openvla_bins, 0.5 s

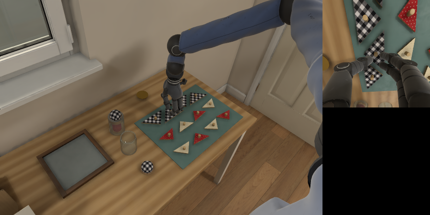R 46 4 1209, -6 69 72, 58 61 -54, 18, tips 0 -21 176, 15 19 178, -15 19 178. Camera 1691, 6 -69 -72

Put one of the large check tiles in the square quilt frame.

125 134 130 131 82 79 30 128 128 128 128 128 128 128 128 128
